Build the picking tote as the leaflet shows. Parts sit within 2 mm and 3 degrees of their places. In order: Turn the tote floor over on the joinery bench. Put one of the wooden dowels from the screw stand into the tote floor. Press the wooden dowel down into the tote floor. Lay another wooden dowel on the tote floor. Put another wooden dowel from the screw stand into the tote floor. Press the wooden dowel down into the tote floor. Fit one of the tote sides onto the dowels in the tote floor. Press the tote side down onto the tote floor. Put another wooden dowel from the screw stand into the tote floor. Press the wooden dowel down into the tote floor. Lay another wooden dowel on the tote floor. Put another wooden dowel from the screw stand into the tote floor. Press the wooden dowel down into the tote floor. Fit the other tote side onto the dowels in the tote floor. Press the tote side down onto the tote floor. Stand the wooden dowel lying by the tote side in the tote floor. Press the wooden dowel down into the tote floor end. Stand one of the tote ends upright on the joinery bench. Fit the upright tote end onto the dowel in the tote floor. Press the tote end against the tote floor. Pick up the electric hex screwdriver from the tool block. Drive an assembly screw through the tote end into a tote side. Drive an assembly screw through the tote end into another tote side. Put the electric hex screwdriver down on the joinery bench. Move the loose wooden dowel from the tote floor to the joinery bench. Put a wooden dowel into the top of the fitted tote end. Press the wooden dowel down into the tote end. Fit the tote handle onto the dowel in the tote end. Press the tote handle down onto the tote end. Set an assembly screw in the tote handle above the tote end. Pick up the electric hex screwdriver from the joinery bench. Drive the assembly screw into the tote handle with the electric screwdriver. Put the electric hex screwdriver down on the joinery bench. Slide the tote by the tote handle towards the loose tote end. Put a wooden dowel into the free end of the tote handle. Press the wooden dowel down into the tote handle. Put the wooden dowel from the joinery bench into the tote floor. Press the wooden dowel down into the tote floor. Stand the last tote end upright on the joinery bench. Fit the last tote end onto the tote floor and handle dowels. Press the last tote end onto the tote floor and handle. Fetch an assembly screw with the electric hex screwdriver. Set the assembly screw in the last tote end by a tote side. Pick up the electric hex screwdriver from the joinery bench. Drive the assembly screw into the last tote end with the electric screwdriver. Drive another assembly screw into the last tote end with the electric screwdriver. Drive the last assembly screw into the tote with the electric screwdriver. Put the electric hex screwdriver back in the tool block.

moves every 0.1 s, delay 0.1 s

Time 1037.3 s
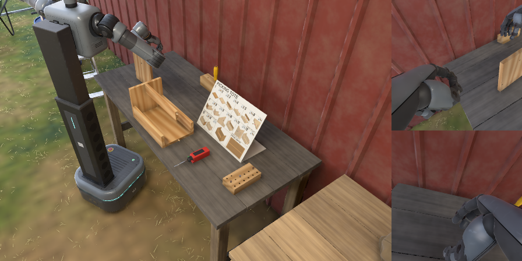C541 R422754757477594525593513535046t517516623i526578624m506578625r485578621e442716650 L327734800511595472411496454000t535423595i529390621m506460565r487463559e234657752

R492499499494491492500 L480511512512515502500
R491500497494491494500 L480511512511515502500
R490500495495492494500 L481512512511515502500
R490499493496493494500 L480512513512516502500
R489500490496494495500 L481512511511515501500
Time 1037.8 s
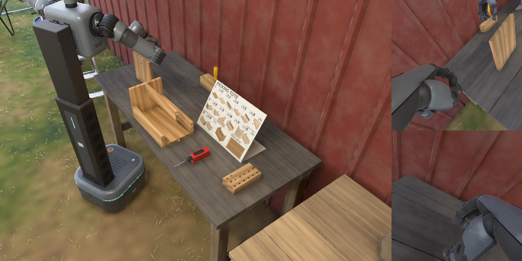C541 R417754755487598512587505550046t517516623i526578624m506578625r485578621e443714655 L316741808502600492402500480000t535423595i529390621m506460565r487463559e234658752

R486500485496494495500 L489507506507509501500
R483500481495493495500e502497498 L496502502
R480500477494492494500e502497499
R480500476494492493500e501499499
R487500485497495496500
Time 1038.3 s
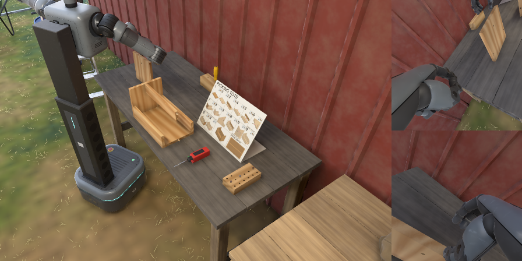C541 R409754744497600502579501561046t517516623i526578624m506578625r485578621e444713655 L312743810500600500400500491000t535423595i529390621m506460565r487463559e233658752

R495500495499498499500
hold
hold
R501511499
R500521497499499501500
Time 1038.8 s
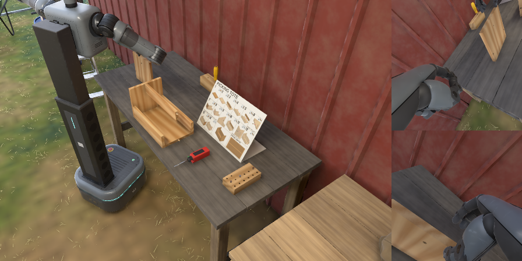C541 R407754742500600501577500563046t517516623i526578624m506578625r485578621e444713654 L312743810500600500400500491000t535423595i529390621m506460565r487463559e233658752

R500523498
R501521499
R500520500
R500518500
R500511500
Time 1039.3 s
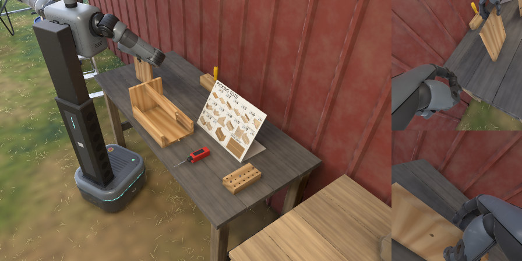C541 R407766741499600499577501564046t517516623i526578624m506578625r485578621e442715652 L312743810500600500400500491000t535423595i529390621m506460565r487463559e233658752

R500504500
hold
Rt500504500i500498500m500497500r500497500
Rt500506500i500496500m500495500r500495500
Rt500506500m500495500
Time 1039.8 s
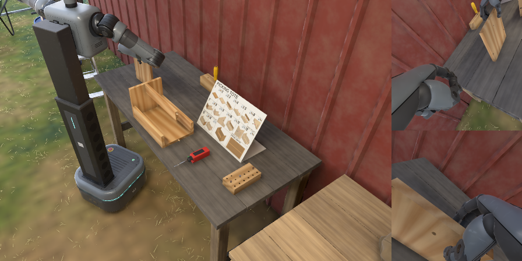C541 R407768741499600499577501564043t517517623i526577624m506577625r485577621e441716651 L312743810500600500400500491000t535423595i529390621m506460565r487463559e233658752

Rt500504500i500496500m500495500r500495500
Rt500504500i500496500m500495500r500495500
Ri500496500m500495500r500495500
Rt500504500i500496500m500495500r500495500
Rt500504500i500497500m500495500r500495500
